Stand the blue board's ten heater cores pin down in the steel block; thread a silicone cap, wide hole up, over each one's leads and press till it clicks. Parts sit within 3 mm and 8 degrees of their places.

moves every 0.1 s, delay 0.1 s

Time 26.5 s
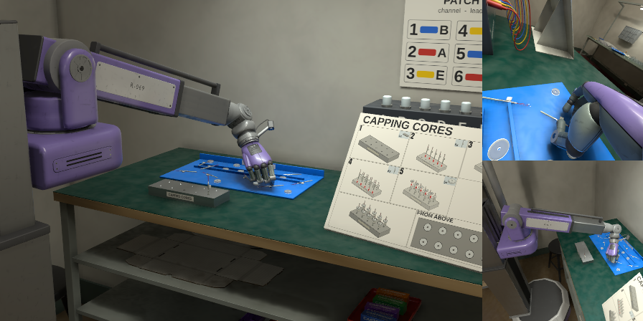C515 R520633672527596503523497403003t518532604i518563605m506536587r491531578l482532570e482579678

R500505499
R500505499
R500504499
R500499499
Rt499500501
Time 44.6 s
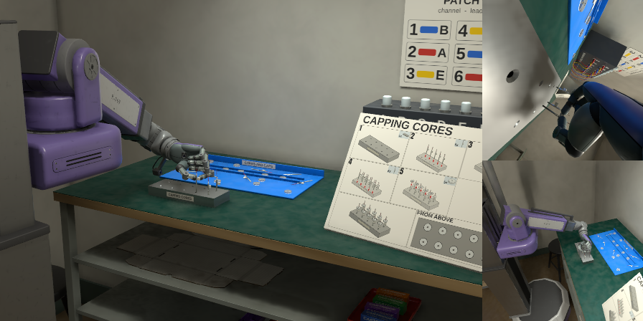C515 R470619641518528406598506521000t518537604i519557604m507533576r492529569l483531561e428587660

R500502502502500501500
R500501502503501501500
R500503501504501501500
R500506499506500501500
R500508499505500501500t499501499l501500500
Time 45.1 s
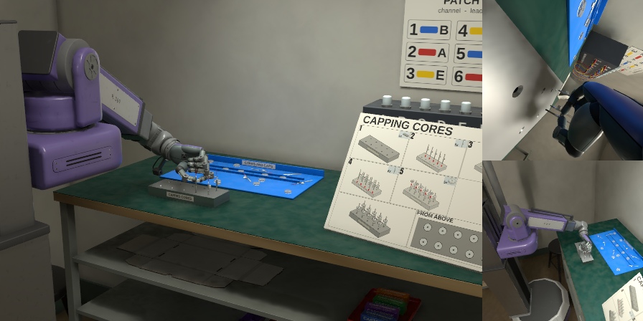C515 R469621642517534408598506521000t518537604i519557604m507533576r492529569l483531561e428587660

R501507499
R501504499
hold
hold
hold
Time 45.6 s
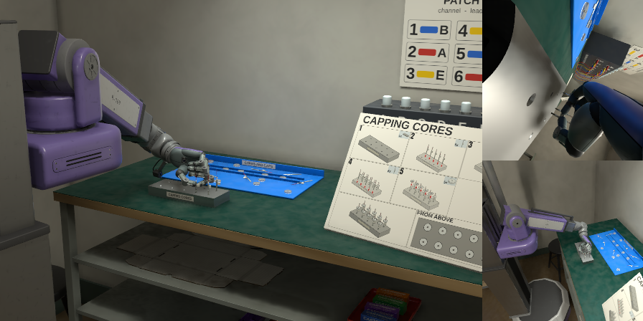C515 R469623642517536408598506521000t518537604i519557604m507533576r492529569l483531561e428588660

R500499500t500501500i500498499r500500499
R500499501t499500500i500501500r500500501l500500501
R500498504t500499500r499500500l499500500
R499497507r500500499l500500499
R498495512500499501500t501498500i500501501r500500499l501500500
R498495516500497503500t500495501i499505501m500501503r500501503l501500504
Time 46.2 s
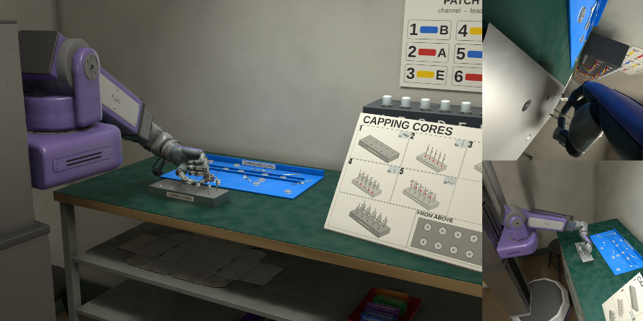C515 R469622644517536408598506521000t517536604i519558604m507533576r492529569l482530560e428587663

R499497519502492507500t500496500m500502505r500500505l500501506
R500499523503486512500r500500505
R500500528504480516500m500501503r500501503
R500501534505476520500m500501503r500501503l500501502
R500501536505474522500m500501503l500501502
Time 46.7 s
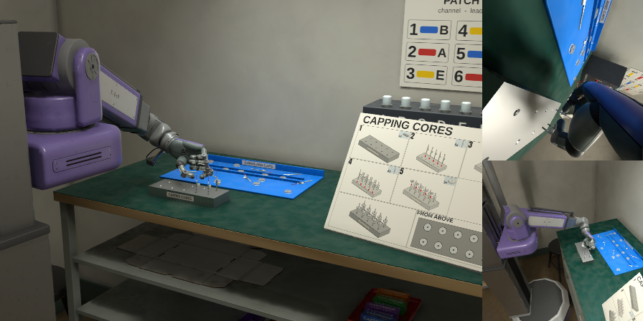C515 R469622658530544416587524543001t518532604i519563605m507534581r492530575l482531566e426578664

R501501537505474522500m500501503r499501503l500501505
R501501537506474522500m500501503
R501502537506474522500m500501503l500500502
R501502537506474522500l500500501
R501501537506474522500m500501502
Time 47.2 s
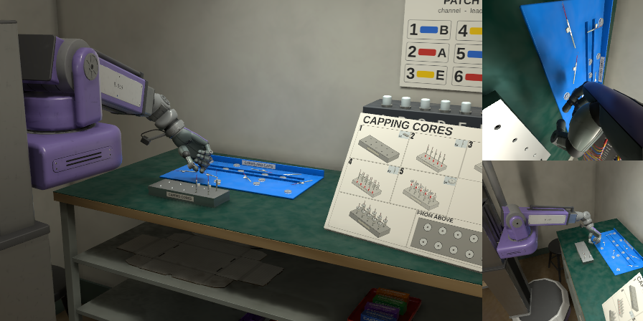C515 R470624679543566438542546578002t518532604i519563605m507536585r491531579l482532570e434567665

R501501537506474522500
R501501537506474522500
R501501537506474522500
R501501537506474523500
R501502537506474523500
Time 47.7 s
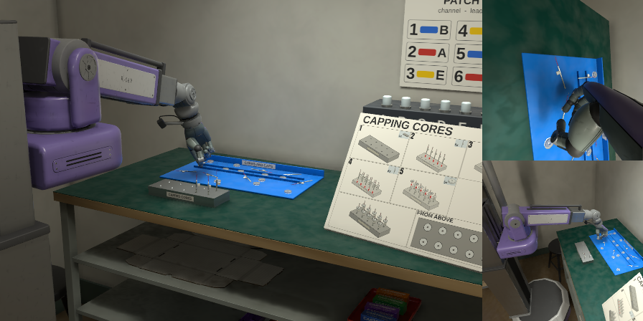C515 R469626700535587465483543589002t518532604i519563605m507537587r491531579l482532570e452563673

R501501537505474522500
R501501537505474523500
R501501537505475523500
R501501536505475522500
R500502534505476521500
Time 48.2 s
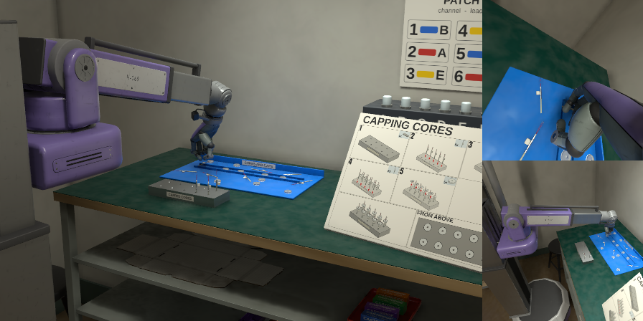C515 R469627721509598484431518570002t518532604i519563605m507537587r491531579l482532570e476568693

R500503527504481517500
R501503518503487513500
R500505509501493507500
R500508503
hold
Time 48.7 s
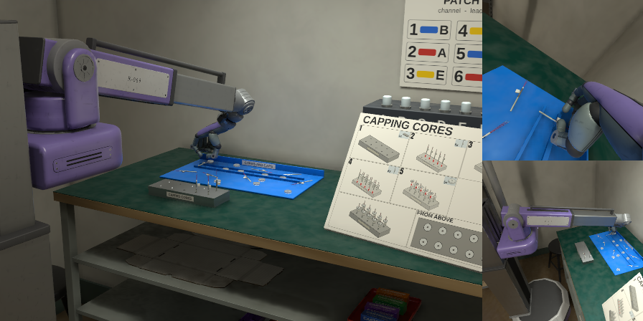C515 R468630732490599489413497550002t518532604i519563605m507537587r491531579l482532570e486576706

hold
R500500498
hold
R500499499
hold
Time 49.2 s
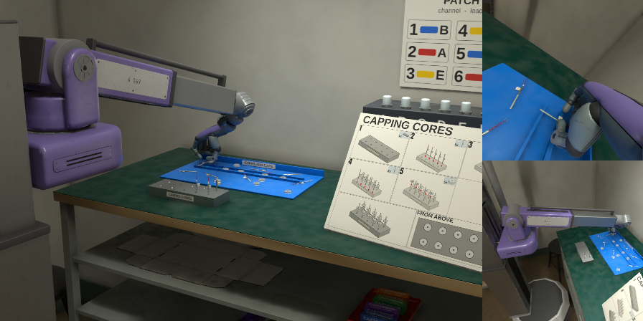C515 R468631733490599489413497550002t518532604i519563605m507537587r491531579l482532570e486576706

hold
R500498499
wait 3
R500502499501500501500
R499505499
R499506499
R500504499
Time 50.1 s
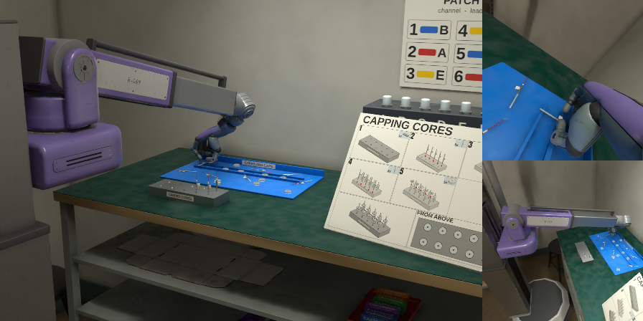C515 R468632733489599490414496550002t518532604i519563605m507537587r491531579l482532570e486578706

R500502499
hold
hold
R500500499500499500500t500503501i500497500
Rt500505501i501495499
R500499499500500500500
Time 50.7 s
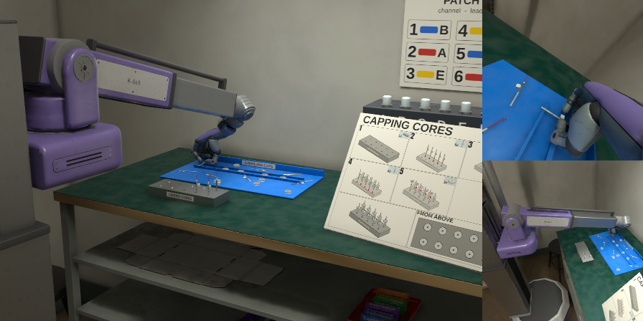C515 R468633733490599490413496549000t518535604i519560604m507537587r491531579l482532570e486579706

Ri501495499
Rt500502500i500495499
R500500499t500499500i500498499
Rt500500498i500498498m500499499r500500498
Rt500501498i500498498m500498496r501499496l501500497
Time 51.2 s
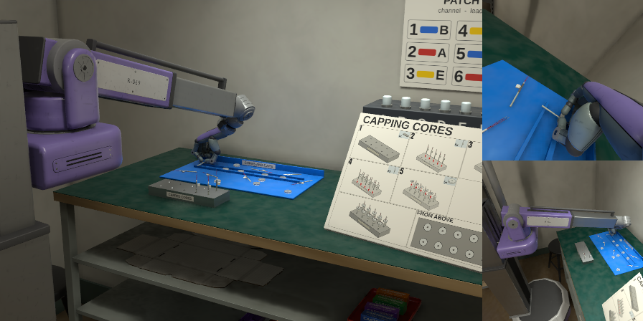C515 R468633733490599490413496550000t518536604i519556603m507537587r491531579l482532570e486579706

R500499499t500502498i501497498l501499496
R500497499t500503499m500498496r500499496
Rm500498496r500499496l501499496
R500497499m500498496r500499496
R500496499m500499496r500499496l501500497
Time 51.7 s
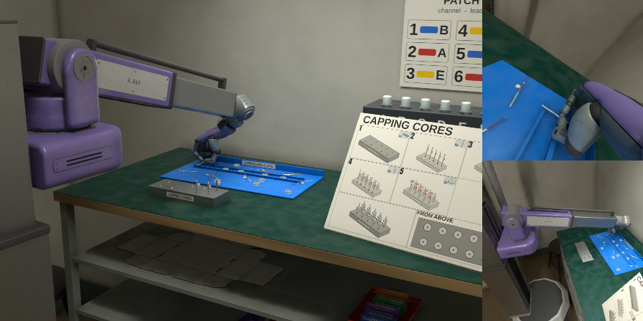C515 R468633733490599490413496550000t518537604i520557603m507533580r492530573l483531564e486578706

R500495499m500499496r500499496l501500498
R500494498
R500494498
R500495499m500500498r500500497
hold
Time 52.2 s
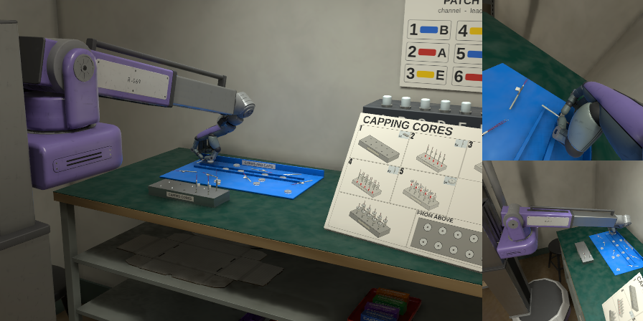C515 R468631733490599490413496550000t518537604i520557603m507532576r492529570l483531562e486576706

R500498499
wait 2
R500497499
R500494498500501499500
R501494493500504497500
R502494487500507494500
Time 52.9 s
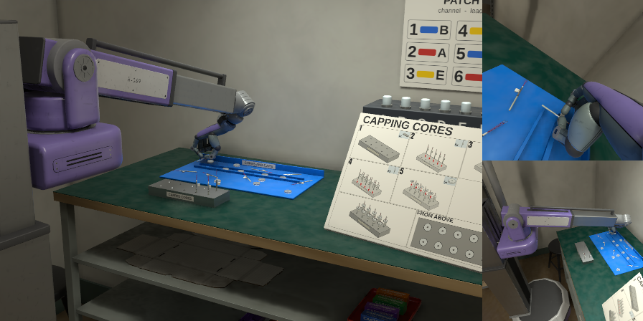C515 R468629732491599490414497551000t518537604i520557603m507533575r492529569l483531561e485574705

R502494479499513489500
R502493471498519485500
R503493466497522482500
R503492464497524480500
R503492463497524479500
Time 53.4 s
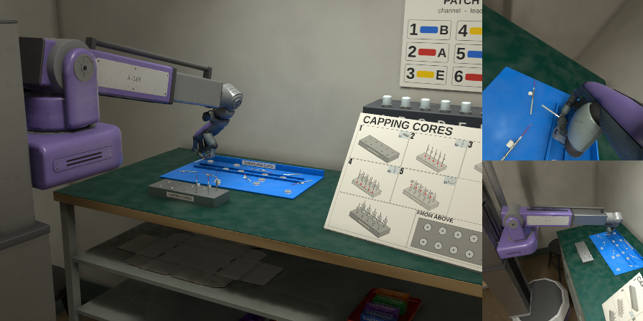C515 R470627719511598485436519574000t518537604i520557603m507533575r492529569l483531561e470565684

R503493462497524479500
R503493463497525479500
R503493463497525479500
R503493463497524479500
R503493463497524479500
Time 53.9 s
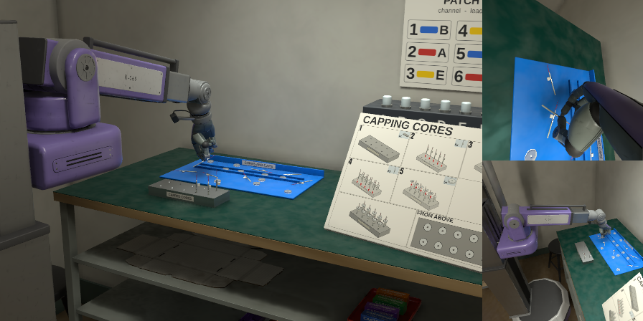C515 R472623698536588468486539591000t518537604i520557603m507533575r492529569l483531561e449561667

R503493464497525480500
R503493464497525480500
R503493463496525479500
R503493463496525478500
R503493464496525479500
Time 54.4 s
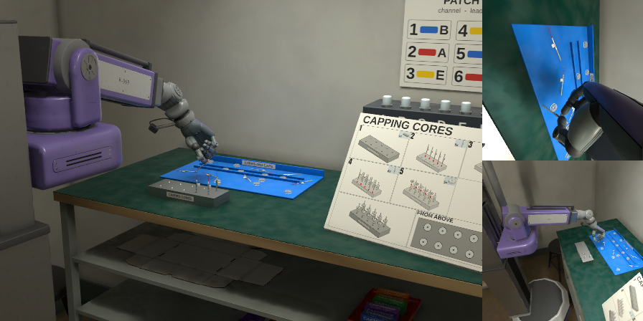C515 R474618678546570445542538583000t518537604i520557603m507533575r492529569l483531561e433564659

R503494463496525480500
R504494463496526479500
R503493463496526479500
R503494466496524481500
R503495468496522482500
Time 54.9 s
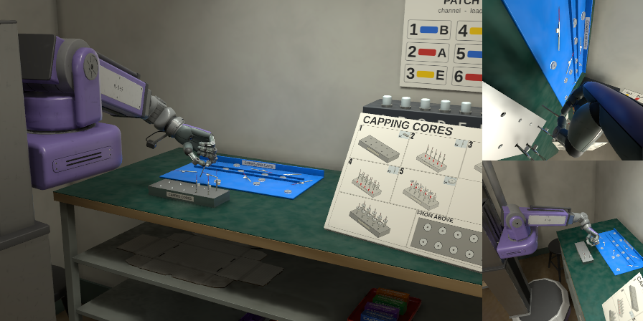C515 R475614658537550422584518552000t518537604i520557603m507533575r492529569l483531561e428572659

R502498476496517486500
R501502484497512491500
R501507491498507495500
R501510496
hold
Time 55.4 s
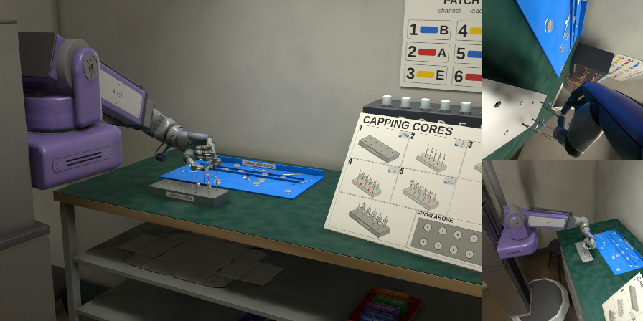C515 R475615648527541413595503531000t518537604i520557603m507533575r492529569l483531561e429580660

R500502500
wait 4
R501500499
hold
hold
R500500499
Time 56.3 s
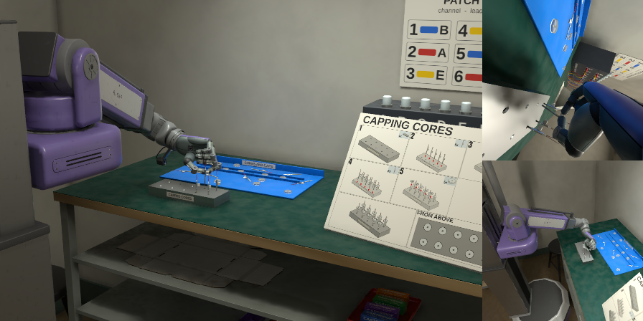C515 R475616648527541413595503531000t518537604i520557603m507533575r492529569l483531561e430581661

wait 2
R500501499497500500500
R500503499495500500500
R500504499496500500500
R501504499
R501504499
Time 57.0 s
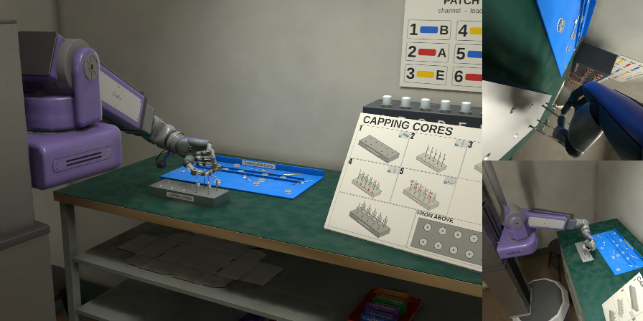C515 R475618648527536411595505530000t518537604i520557603m507533575r492529569l483531561e430584662

R500504500
R499503502
R499503503
R499502504
R499501504
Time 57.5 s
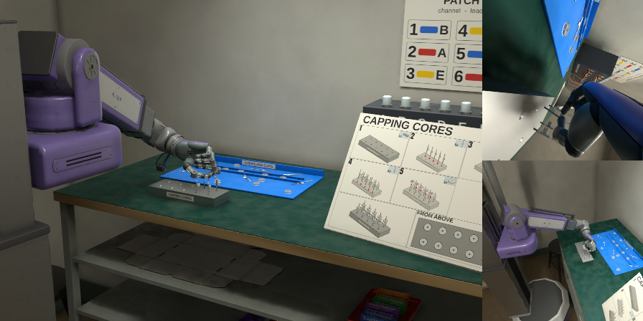C515 R475620649527536411595505530000t518537604i520557603m507533575r492529569l483531561e429586663

R500503502
R500507500
R500508499
R500507499
R501504499
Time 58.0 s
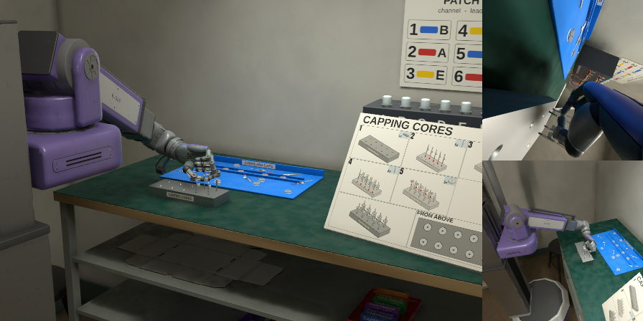C515 R475623650527536411595505530000t518537604i520557603m507533575r492529569l483531561e429588664

hold
hold
hold
R500499500t499501499i500498499r500500499
R500499501t500500499i500501500r500500501l501500500
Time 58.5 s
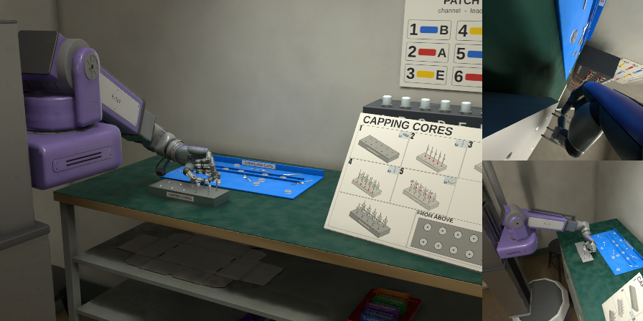C515 R475624650527536411595505530000t518537604i520557603m507533575r492529569l483531561e429589664

R499498504t500499500r499500500l499500500
R498495506r500500499l499500500
R497489510500499501500t500498500i500501500r500500499l500501500
R498485512499497502500t500495500i499505501m500501505r500501503l500501502
R501488512497493506500t500496501m500502508l500500503
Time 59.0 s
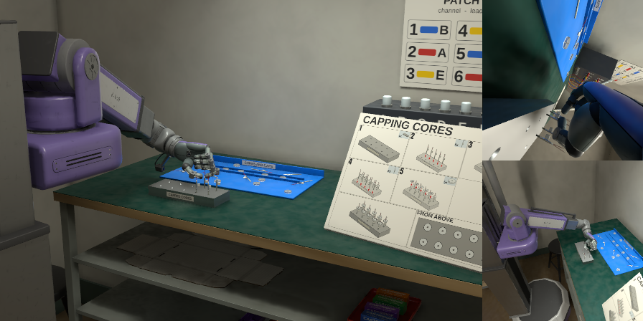C515 R474620655528536411594506532000t518535603i519559604m507533576r492529570l483531561e428585668

R506494510496488511500i499504501m499503509l500500506
R509499510494482515500m499503507r499501506l500501507
R511500512492477518500m500501503r500501503l500501502
R512501513492475520500m500501502r500501503l500501502
R512501513492475521500t500500499r500501501l500501502
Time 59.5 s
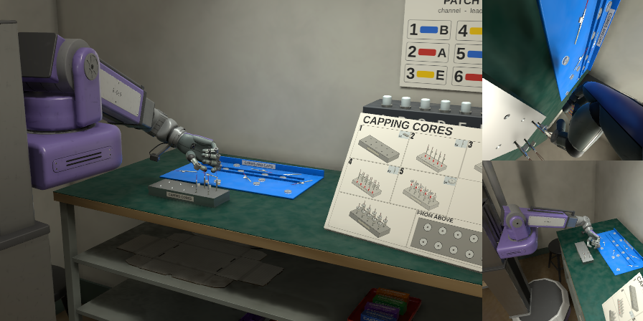C515 R479619662547536419573536558002t518532605i519563605m506536585r492531576l482532567e430577664

R512501513492475521500l500501504
R512501514492475521500m500500501r500500501
R512502513492475521500
R512501513492476521500
R511501513492475521500
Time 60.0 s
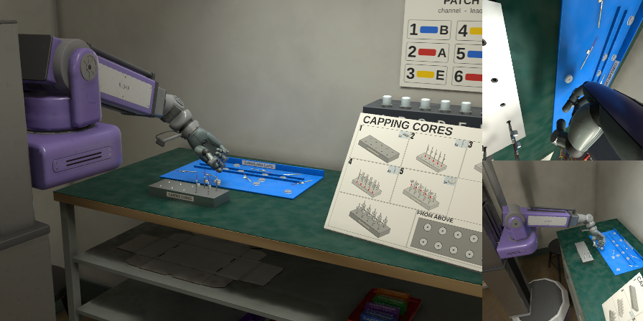C515 R486620670563547438521566572002t518532604i519563605m506536587r492531578l482532570e441568661

R511501513492475521500
R512502513492476520500
R512502513492475521500
R512501513492475521500
R512501513491475521500
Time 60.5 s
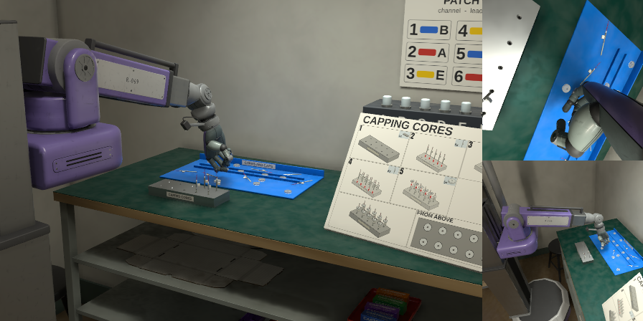C515 R492622679565565460463573558002t518532604i519563605m506536587r492531578l482532570e459562664

R512501513491476521500
R511501514492476521500
R511501513492475521500
R511501513491475520500
R512501513491476520500
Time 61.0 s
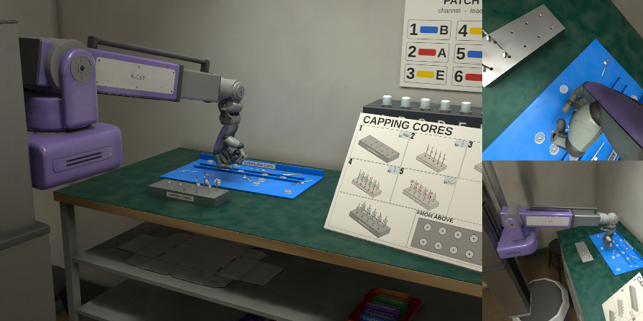C515 R497623687551583476419555519002t518532604i519563605m506536587r492531578l482532570e481562677

R511501513491476520500
R511501512492477520500
R510502511492478519500
R508506509494483515500
R505510506495488510500
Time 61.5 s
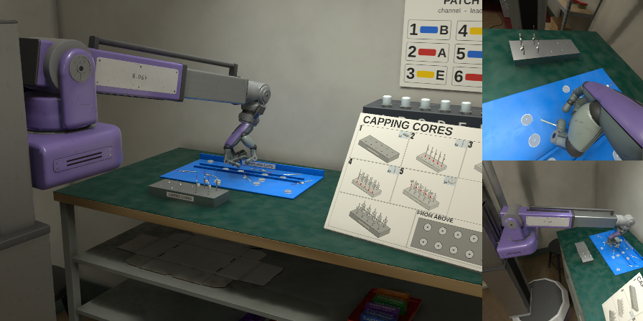C515 R502626694529594480406524477002t518532604i519563605m506536587r492531578l482532570e498568694

R503514503497493505500
R501516500
R500511499
hold
hold
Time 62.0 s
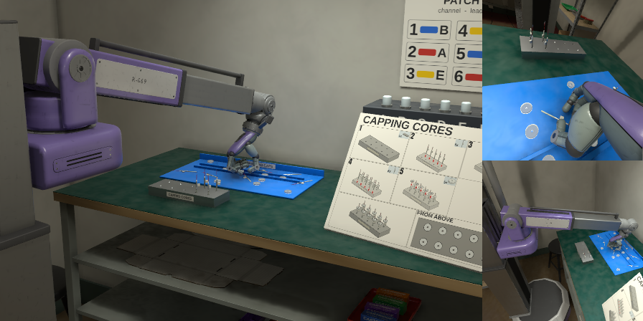C515 R502632695526594479406519470002t518532604i519563605m506536587r492531578l482532570e500574697

hold
hold
hold
R500498499
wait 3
R499504498
R499508498
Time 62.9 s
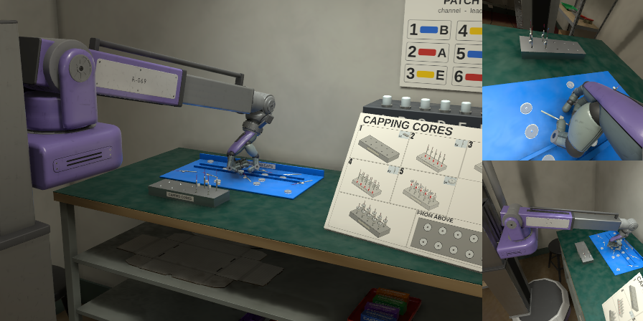C515 R502632695526594479406519470002t518532604i519563605m506536587r492531578l482532570e500575697

R499508499
R499505499
R500502499
R500501499
Ri499501501
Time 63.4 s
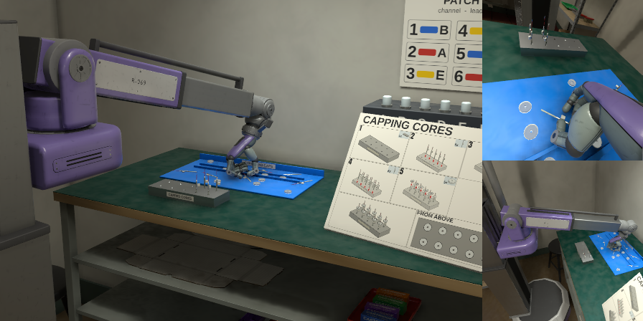C515 R502635694526594479406519470001t518532604i518562604m506536587r492531578l482532570e499577697

hold
Rt500501501i500499501
Rt500505500i501496500
hold
Ri500496500
Rt499503500i500496499
Rt500498500i500499500
Rt500501498i500498499m500499497r500499497l501499498
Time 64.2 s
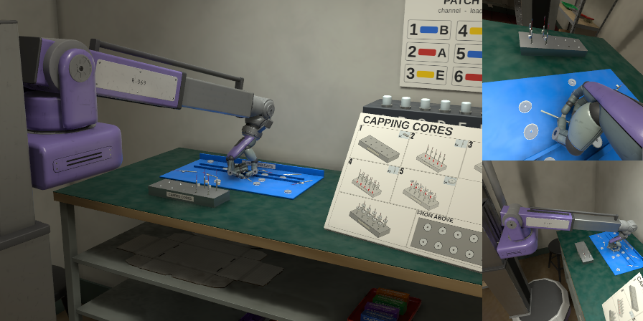C515 R502635694526594479406519470000t517536605i519557603m506536587r492531578l482532570e499577697

Rm500498496r500499496l501499496
Rt500503498i500497498m500498496r500499496
Rt500503499m500498496r500499496l501499496
Rm500498496r500499496l501499496
R500498499m500499496r500499496
